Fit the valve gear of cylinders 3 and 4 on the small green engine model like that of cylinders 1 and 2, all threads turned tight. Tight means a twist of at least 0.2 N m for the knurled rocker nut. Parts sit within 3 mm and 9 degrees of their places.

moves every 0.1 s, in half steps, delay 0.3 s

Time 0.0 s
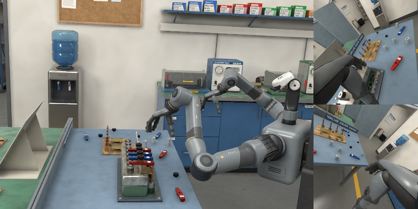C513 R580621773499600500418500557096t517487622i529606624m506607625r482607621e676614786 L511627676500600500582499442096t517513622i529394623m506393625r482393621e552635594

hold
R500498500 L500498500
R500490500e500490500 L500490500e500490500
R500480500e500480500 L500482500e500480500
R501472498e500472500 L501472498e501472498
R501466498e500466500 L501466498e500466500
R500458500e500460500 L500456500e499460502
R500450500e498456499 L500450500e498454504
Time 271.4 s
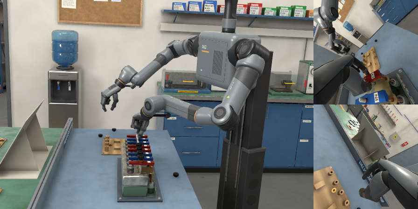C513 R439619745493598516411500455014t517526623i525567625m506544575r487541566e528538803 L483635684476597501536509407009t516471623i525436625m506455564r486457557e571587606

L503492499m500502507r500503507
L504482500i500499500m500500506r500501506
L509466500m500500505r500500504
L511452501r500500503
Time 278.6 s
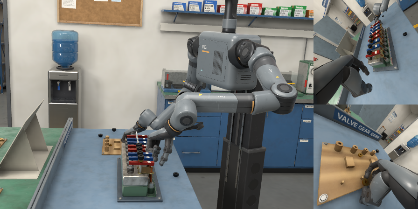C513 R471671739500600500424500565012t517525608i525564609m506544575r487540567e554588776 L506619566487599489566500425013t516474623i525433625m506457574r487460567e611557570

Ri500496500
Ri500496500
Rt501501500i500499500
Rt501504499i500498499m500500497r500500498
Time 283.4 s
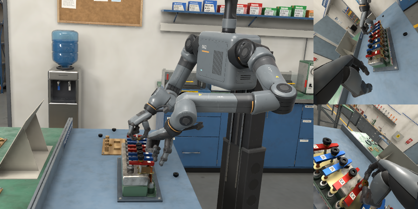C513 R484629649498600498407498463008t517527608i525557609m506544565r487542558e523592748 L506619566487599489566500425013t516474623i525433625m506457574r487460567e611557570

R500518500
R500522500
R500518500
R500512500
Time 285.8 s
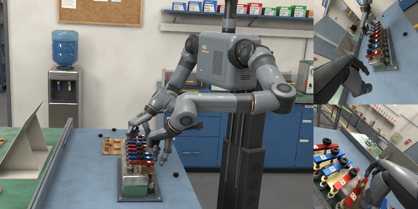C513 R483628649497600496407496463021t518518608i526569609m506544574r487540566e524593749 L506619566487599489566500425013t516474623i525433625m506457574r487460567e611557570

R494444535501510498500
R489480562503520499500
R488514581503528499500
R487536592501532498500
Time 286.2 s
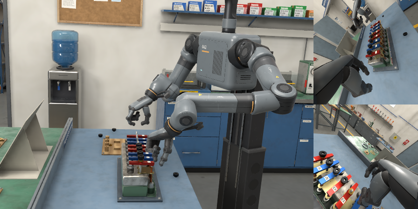C513 R483611652497600496407496465016t518523608i526569609m506544574r487540566e521591748 L506619566487599489566500425013t516474623i525433625m506457574r487460567e611557570

R486546596500534500500e546494565
R486550596500534500500e546488565
R486550594501532498500e546486559
R486550594501532498500e547484553
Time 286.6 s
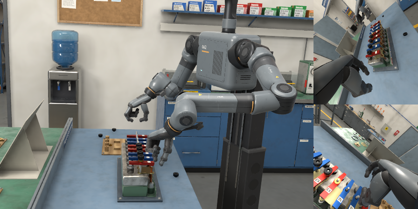C513 R480614669498600497401497485016t518524608i526569609m506544574r487540566e527592757 L506619566487599489566500425013t516474623i525433625m506457574r487460567e611557570

R486550594503532499500e546484547
R487550597503532499500e544484542
R487548597501532498500e543482539
R486548596501532498500e539482533
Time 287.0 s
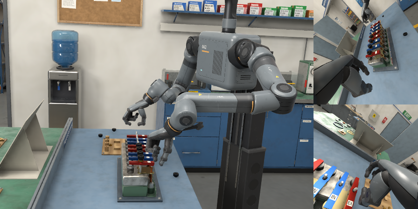C513 R477625690498600498400498510016t518524608i526569609m506544574r487540566e537589770 L506619566487599489566500425013t516474623i525433625m506457574r487460567e611557570

R486548594503532499500e536484527
R486548596502532501500e534486521
R486548596500532500500e531488518
R486548596501534498500e525490513
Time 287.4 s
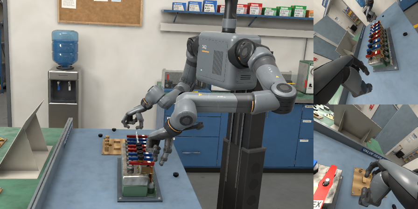C513 R475636711499600499406500534016t518524608i526569609m506544574r487540566e547585779 L506619566487599489566500425013t516474623i525433625m506457574r487460567e611557570

R486548596501532498500e521494508
R486548594501532498500e518496504
R486548589503532499500e513498502
R487546579502526501500
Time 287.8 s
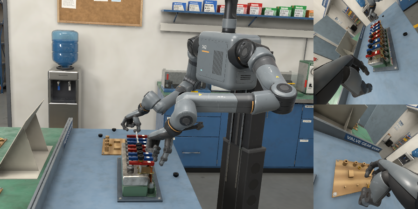C513 R472647732500600500417500556016t518524608i526569609m506544574r487540566e553582783 L506619566487599489566500425013t516474623i525433625m506457574r487460567e611557570

R491544563500520500500
R495544536500512500500
R499542511
R500530500
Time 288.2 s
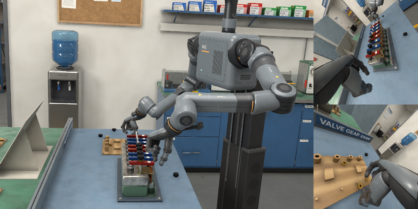C513 R469657751501600500431500572016t518524608i526569609m506544574r487540566e556581783 L506619566487599489566500425013t516474623i525433625m506457574r487460567e611557570

R501516498
R499508497
R500504500
hold
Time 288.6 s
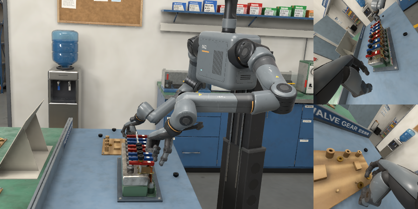C513 R469665753501600500433500574016t518524608i526569609m506544574r487540566e556583781 L506619566487599489566500425013t516474623i525433625m506457574r487460567e611557570

hold
R500500500
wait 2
R501506498
R501512498
R501520498
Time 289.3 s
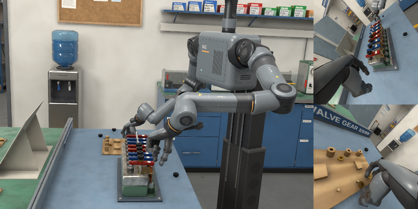C513 R469666753501600500433500574016t518524608i526569609m506544574r487540566e556584781 L506619566487599489566500425013t516474623i525433625m506457574r487460567e611557570

R500524500e489504495
R500520500
R500512500
hold
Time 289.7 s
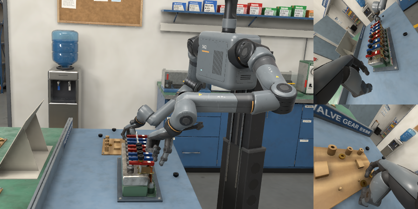C513 R469669753501600500433500574016t518524608i526569609m506544574r487540566e555584780 L506619566487599489566500425013t516474623i525433625m506457574r487460567e611557570

R500502500t500498500
Rt500501500i500498500m500500499r500500499
Rt500502499i500497499m500500497r500500497
Ri500496499
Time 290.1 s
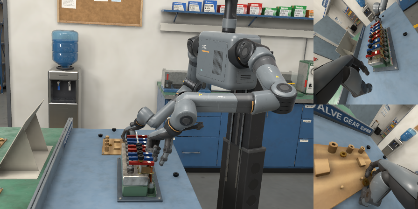C513 R469671753500600500433500574016t517524607i526569608m506544574r487540566e554585779 L506619566487599489566500425013t516474623i525433625m506457574r487460567e611557570

Rt500503499i500497499m500500497r500500497
Rt500502500i500497500m500500497r500500497
R500496500t500502500m500500497r500500497
R500494500t500502500i500498500m500500497r500500497
R499490502t500502500i500498500m500500497
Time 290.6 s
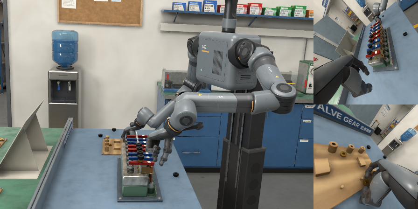C513 R469671753501600500433500574011t517526606i526565607m506544571r487540563e554585779 L506619566487599489566500425013t516474623i525433625m506457574r487460567e611557570

R500482500t500502500i500497500m500500497r500501498
R500470500t500502500
R501456498t500502500i500498500r500501499
R504444479501496498500t500503501i500498501m500500509r500499508
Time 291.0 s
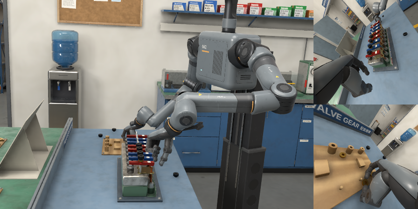C513 R469670753500600500433500574008t518529606i525562607m506544567r487540560e555584780 L506619566487599489566500425013t516474623i525433625m506457574r487460567e611557570

R507438459501488498500t500503501i500497501e500490513
R509442442500482500500t500503501i500497501e496492512
R507466459t500504500i500496500
R503492486500496500500i500495500
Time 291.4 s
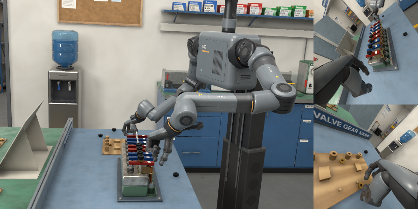C513 R469659750501600500431501573004t518531607i525559608m506543570r487540563e556583782 L506619566487599489566500425013t516474623i525433625m506457574r487460567e611557570

Rt500504500i500495500
Rt500503500i500496500
Rt499499500i500504500
R499494502t500492500i501511500
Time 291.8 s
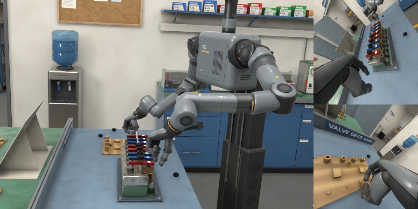C513 R470653743501600500426500567000t518535607i525554609m506544575r487540567e556582783 L506619566487599489566500425013t516474623i525433625m506457574r487460567e611557570

R499486506t500487500i502516500
R493494523500498500500
R487508543
R480522562500498500500
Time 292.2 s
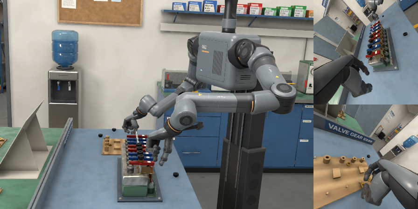C513 R470652744501600500426500567003t517533608i525559609m506544575r487540567e556582783 L506619566487599489566500425013t516474623i525433625m506457574r487460567e611557570

R478530572500498500500e496480522
R478532570500498500500e495480520
R481530560500498500500e496486513
R487530538500498500500
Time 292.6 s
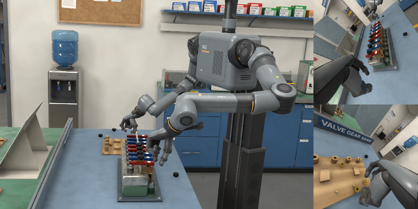C513 R467655754501600500425500566016t517524608i526569609m506544575r487540567e556579786 L506619566487599489566500425013t516474623i525433625m506457574r487460567e611557570

R497534514
R500526500
R501516498
R500508500
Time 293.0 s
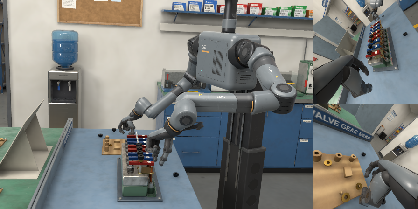C513 R464662765501600500424501565016t517524608i526569609m506544575r487540567e555576789 L506619566487599489566500425013t516474623i525433625m506457574r487460567e611557570

hold
R500502500
hold
hold
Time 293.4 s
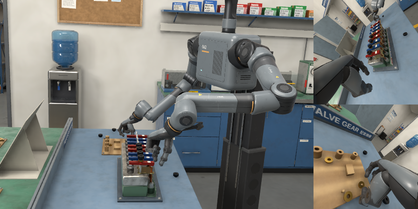C513 R464666765501600500424501565016t517524608i526569609m506544575r487540567e554578787 L506619566487599489566500425013t516474623i525433625m506457574r487460567e611557570

hold
R500506500
R500514500499500502500
R501520498
R501524498
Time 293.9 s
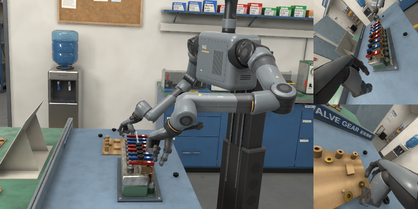C513 R464666765501600500424501565016t517524608i526569609m506544575r487540567e554578787 L506619566487599489566500425013t516474623i525433625m506457574r487460567e611557570

R501520498
R500512500
R500506500
hold
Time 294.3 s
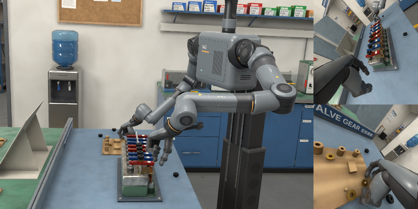C513 R464670764500600500424500565016t517524608i526569609m506544575r487540567e554580785 L506619566487599489566500425013t516474623i525433625m506457574r487460567e611557570

hold
Ri500500501
Rt500502501i500498501
Rt500505500i500496500
Ri500495500
Ri500495500
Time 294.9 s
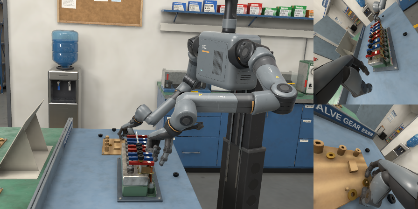C513 R464671764500600500424500565016t517524607i526569609m506544575r487540567e554581785 L506619566487599489566500425013t516474623i525433625m506457574r487460567e611557570

Ri500496500
Ri500496500
Rt500499500i500500501
Ri500499500m500500499r500500499
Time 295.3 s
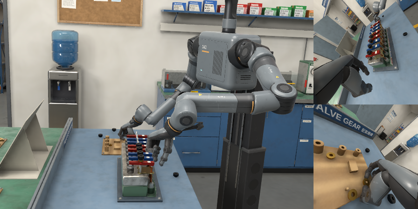C513 R464671764500600500424500565009t517529607i525563609m506544575r487540567e554581785 L506619566487599489566500425013t516474623i525433625m506457574r487460567e611557570

Rt500501499i500498499m500500497r500500497
R502500501t500502499
R502496501t500504499i500497499m500500497r500500497
R502490501i500497499m500500497r500500497
R500482500m500500497r500500497
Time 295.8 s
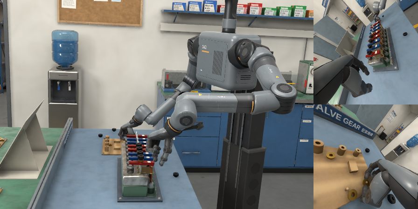C513 R464671764500600500424500565008t517528607i525562608m506544573r487540565e554581785 L506619566487599489566500425013t516474623i525433625m506457574r487460567e611557570

R500466500i500497499m500500497r500500497e501484516
R500452496500498500500i500496499m500500497r500500497e503478521
R504444473500494500500m500500497r500501498e506480519
R510442449500488500500m500500497
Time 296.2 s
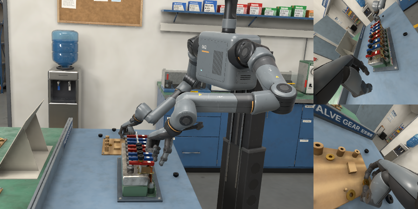C513 R464668764500600500424500565007t517529607i525561608m506544569r487540561e555580785 L506619566487599489566500425013t516474623i525433625m506457574r487460567e611557570

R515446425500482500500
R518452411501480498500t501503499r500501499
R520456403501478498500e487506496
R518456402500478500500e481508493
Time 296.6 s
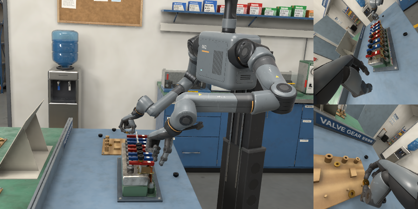C513 R465656757500600500420500560007t517529607i525561609m506544566r487541559e556576789 L506619566487599489566500425013t516474623i525433625m506457574r487460567e611557570

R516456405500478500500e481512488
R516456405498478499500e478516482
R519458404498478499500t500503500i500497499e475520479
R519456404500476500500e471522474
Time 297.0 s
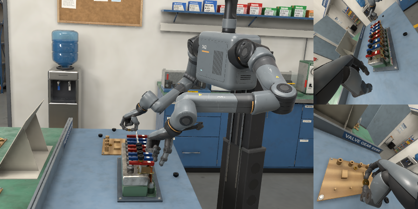C513 R469646736500600500411500546006t517530607i525560609m506544565r487542558e554577788 L506619566487599489566500425013t516474623i525433625m506457574r487460567e611557570

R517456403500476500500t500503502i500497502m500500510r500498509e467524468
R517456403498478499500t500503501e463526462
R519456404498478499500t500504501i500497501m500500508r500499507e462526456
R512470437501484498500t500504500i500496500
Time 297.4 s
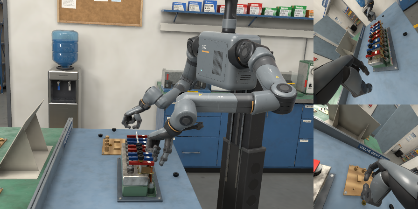C513 R473636715500600500405500530000t518533606i525556607m506544565r487542558e548581784 L506619566487599489566500425013t516474623i525433625m506457574r487460567e611557570

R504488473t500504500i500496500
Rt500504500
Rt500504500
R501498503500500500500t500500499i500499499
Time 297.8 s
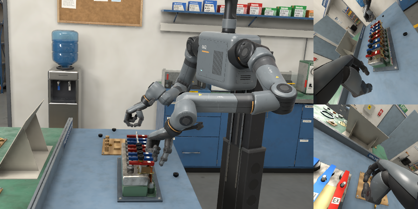C513 R476629698501600501401501517000t518538608i524552609m506544575r487540567e541586776 L506619566487599489566500425013t516474623i525433625m506457574r487460567e611557570

R500490500t500496499i500503499
R496482503500498500500t500490500i501511500
R496478513502492501500t500486501i502517500
R494482526504482502500t500488501
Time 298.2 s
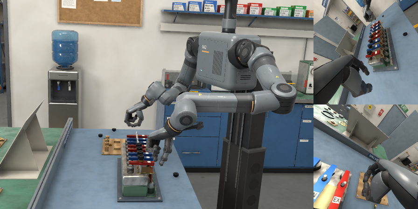C513 R476629698501600501401501517000t517539608i524551609m506544575r487540567e540587775 L506619566487599489566500425013t516474623i525433625m506457574r487460567e611557570

R493500537505474503500
R492516543504468504500t500497499
R493526546504464504500
R492530547504464504500
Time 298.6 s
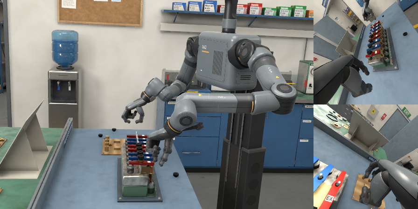C513 R475625702500600503400499507014t517525608i526567609m506544575r487540567e540584779 L506619566487599489566500425013t516474623i525433625m506457574r487460567e611557570

R492532547506464505500e503434553
R492532547506464505500e499434547
R492530547504464504500e501438538
R494532548504464504500e502444532
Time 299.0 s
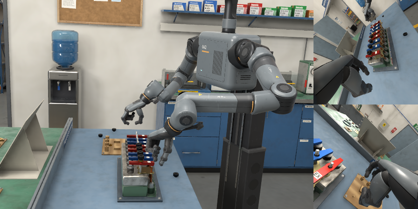C513 R473631712495600506402497481016t517524607i526569609m506544575r487540567e542572792 L506619566487599489566500425013t516474623i525433625m506457574r487460567e611557570

R492530547504464506500e499450524
R492530547504464504500
R492530547504464504500
R492532547504464504500
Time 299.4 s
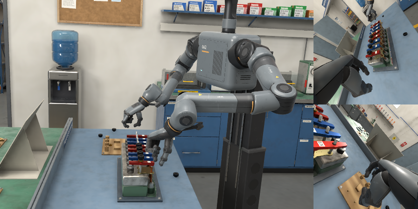C513 R471638723489599508411494455016t517524607i526569609m506544575r487540567e542558800 L506619566487599489566500425013t516474623i525433625m506457574r487460567e611557570

R494532548504464504500
R494530548504464504500
R494532548506464505500
R491532549506464505500
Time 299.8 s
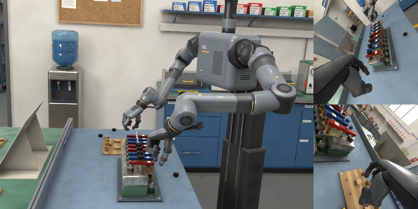C513 R469644733483598508427493432016t517524607i526569609m506544575r487540567e542550804 L506619566487599489566500425013t516474623i525433625m506457574r487460567e611557570

R492530547504466504500
R490530547504466504500
R492534543504468504500
R495538538503474504500
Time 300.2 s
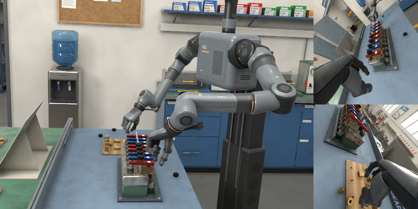C513 R468651744477597507449495414016t517524607i526569609m506544575r487540567e542549804 L506619566487599489566500425013t516474623i525433625m506457574r487460567e611557570

R496542521502484501500
R499542506
R500530500
R503516499
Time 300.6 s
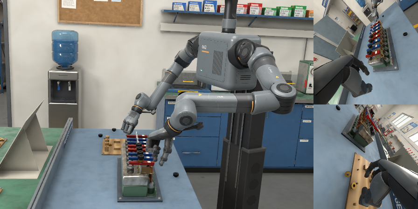C513 R466659752473596504468496405016t517524607i526569609m506544575r487540567e541552803 L506619566487599489566500425013t516474623i525433625m506457574r487460567e611557570

R501508498
hold
hold
hold
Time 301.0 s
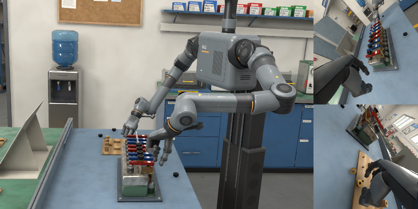C513 R466665752473596504470496405016t517524607i526569609m506544575r487540567e540557800 L506619566487599489566500425013t516474623i525433625m506457574r487460567e611557570

hold
R503506499
R503514499499500502500
R503520499
R503524499
R502520501
